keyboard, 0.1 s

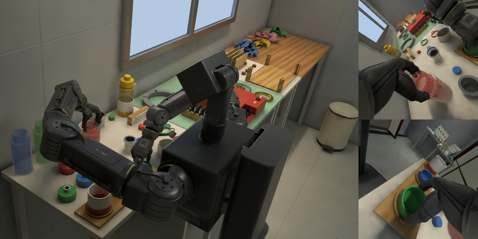R -24 895 1114, -2 100 1, -45 0 -89, 71, tips 13 -2 104, 20 83 105, 5 82 106, -9 36 47, -18 35 43. L -231 781 1181, 0 100 0, -52 0 -85, 47, tips 13 -8 105, 20 -68 106, 5 -68 105, -9 -34 55, -18 -33 50. Base. Camera 1736, 7 51 86, 99 -13 0

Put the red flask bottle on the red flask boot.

R> thumb 0 -3 -1 index 0 2 -1 middle 0 2 0 L> x14 index 0 -2 0 middle 0 -2 0
